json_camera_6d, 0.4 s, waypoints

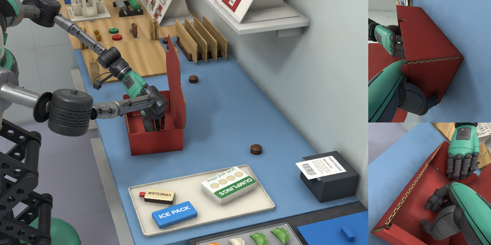R -104 45 1728, 8 83 55, -22 -52 82, 22, tips 15 29 123, 21 65 124, 4 68 125, -13 69 122, -27 71 109. L -106 -58 1866, 72 50 48, -18 -53 83, 14, tips 16 -33 124, 21 -63 125, 5 -61 124, -12 -59 122, -27 -61 109. Base. Camera 975, -1 -85 -53
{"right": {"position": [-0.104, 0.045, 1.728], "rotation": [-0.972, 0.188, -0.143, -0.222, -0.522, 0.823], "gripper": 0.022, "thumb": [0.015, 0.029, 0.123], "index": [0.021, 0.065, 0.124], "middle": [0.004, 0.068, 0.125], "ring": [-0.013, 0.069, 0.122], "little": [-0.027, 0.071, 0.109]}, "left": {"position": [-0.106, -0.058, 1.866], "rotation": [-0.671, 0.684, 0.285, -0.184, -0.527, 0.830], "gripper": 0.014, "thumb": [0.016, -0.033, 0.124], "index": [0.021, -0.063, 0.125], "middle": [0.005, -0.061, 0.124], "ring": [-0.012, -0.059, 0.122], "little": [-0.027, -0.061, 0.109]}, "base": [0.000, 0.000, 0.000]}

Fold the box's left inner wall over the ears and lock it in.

{"right": {"position": [-0.104, 0.064, 1.736], "rotation": [-0.972, 0.183, -0.150, -0.225, -0.514, 0.828], "gripper": 0.027, "thumb": [0.015, 0.026, 0.124], "index": [0.021, 0.068, 0.126], "middle": [0.004, 0.068, 0.125], "ring": [-0.013, 0.069, 0.122], "little": [-0.028, 0.071, 0.109]}, "left": {"position": [-0.103, -0.046, 1.877], "rotation": [-0.665, 0.688, 0.292, -0.176, -0.523, 0.834], "gripper": 0.001, "thumb": [0.017, -0.059, 0.113], "index": [0.020, -0.048, 0.120], "middle": [0.005, -0.055, 0.122], "ring": [-0.012, -0.055, 0.120], "little": [-0.027, -0.061, 0.109]}, "base": [0.000, 0.000, 0.000]}
